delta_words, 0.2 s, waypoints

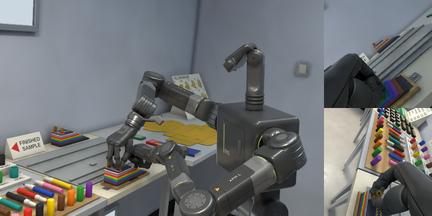R -100 470 1330, 0 100 -1, -71 0 -70, 3, tips 13 37 124, 23 51 124, 6 60 126, -10 43 56, -22 42 51. L -52 513 1456, -38 84 39, 60 54 -59, 0, tips 21 -44 80, 18 -42 122, 6 -44 75, -10 -40 66, -22 -39 60. Base. Camera 556, 2 19 98, 100 -10 0

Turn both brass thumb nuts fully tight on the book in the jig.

R left 2 tipaway 0 close 1t495499499i500501500m501501500r500500500l500500500 L left 3 down 8 near 4 tipnear 1t499500500i501506497m500500500r500500500l501500500 B500500500
